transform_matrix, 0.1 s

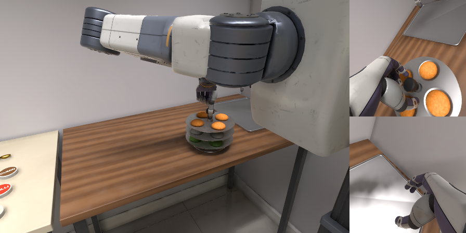R 590 -327 155, 0 0 -100, 17 -99 0, 66, tips 15 6 124, 24 87 126, 6 87 125, -10 40 66, -21 39 59. L 431 12 155, -1 0 -100, -85 53 1, 35, tips 15 -12 124, 15 -81 126, 7 -43 75, -10 -40 66, -22 -39 59. Base. Camera -208 463 484, 83 -38 -42, -43 -90 -3
right matrix: 0.986 0.165 0.002 0.590 0.165 -0.986 -0.004 -0.327 0.002 0.004 -1.000 0.155; gripper: 0.066; thumb: 0.015 0.006 0.124; index: 0.024 0.087 0.126; middle: 0.006 0.087 0.125; ring: -0.010 0.040 0.066; little: -0.021 0.039 0.059
left matrix: -0.525 -0.851 -0.009 0.431 -0.851 0.525 0.002 0.012 0.003 0.009 -1.000 0.155; gripper: 0.035; thumb: 0.015 -0.012 0.124; index: 0.015 -0.081 0.126; middle: 0.007 -0.043 0.075; ring: -0.010 -0.040 0.066; little: -0.022 -0.039 0.059
base: 0.000 0.000 0.000

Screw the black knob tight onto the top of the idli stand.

right matrix: 0.986 0.165 0.002 0.590 0.165 -0.986 -0.003 -0.327 0.002 0.003 -1.000 0.155; middle: 0.006 0.088 0.125
left matrix: -0.067 -0.998 -0.006 0.432 -0.998 0.067 0.001 0.010 -0.001 0.006 -1.000 0.155; little: -0.021 -0.039 0.059
